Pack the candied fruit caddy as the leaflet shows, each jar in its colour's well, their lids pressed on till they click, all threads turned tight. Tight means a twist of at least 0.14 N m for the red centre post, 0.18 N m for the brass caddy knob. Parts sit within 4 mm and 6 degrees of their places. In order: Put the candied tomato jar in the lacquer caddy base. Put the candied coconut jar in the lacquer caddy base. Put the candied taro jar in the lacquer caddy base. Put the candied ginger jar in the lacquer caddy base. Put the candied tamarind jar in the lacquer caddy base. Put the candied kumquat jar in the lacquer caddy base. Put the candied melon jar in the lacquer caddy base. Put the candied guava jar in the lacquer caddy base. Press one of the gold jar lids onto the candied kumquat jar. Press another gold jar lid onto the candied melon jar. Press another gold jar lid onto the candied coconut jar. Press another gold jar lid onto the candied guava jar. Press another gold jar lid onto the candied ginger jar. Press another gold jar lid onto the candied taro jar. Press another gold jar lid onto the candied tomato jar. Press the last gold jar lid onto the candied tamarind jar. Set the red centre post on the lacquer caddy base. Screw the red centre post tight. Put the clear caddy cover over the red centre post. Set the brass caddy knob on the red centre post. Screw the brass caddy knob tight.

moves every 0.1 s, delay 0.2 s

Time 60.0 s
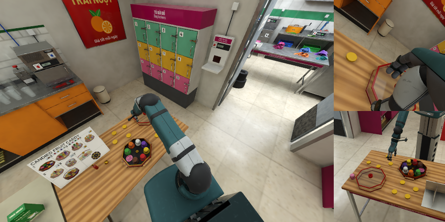C548 R426703409500600500442500582063t515508624i521585625m504586625e479586339 E475548

B512500492
R499501501 B525500482
R500502504 B538499469
B549498460
B557498455
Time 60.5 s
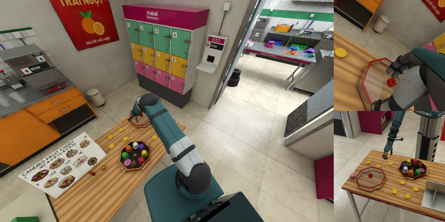C548 R426702410500600501442499582063t515508624i521585625m504586625e481586337 E475548

B561498454
R500500500 B562497452
B561497453
B555498459
R501499499 B546499467
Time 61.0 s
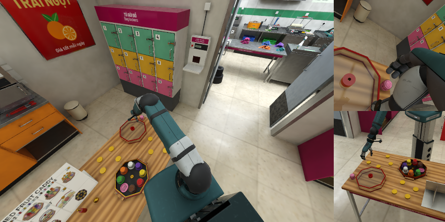C548 R426703409500600500442500582063t515508624i521585625m504586625e481586335 E475548

B534499474
B521500483
R501498498
hold
hold
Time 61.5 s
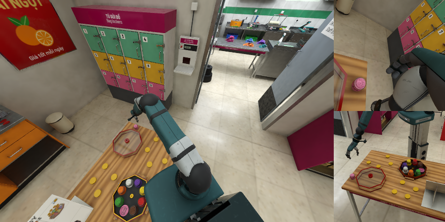C548 R426703409500600500442500582063t515508624i521585625m504586625e481586337 E475548

hold
hold
R500501501
hold
hold
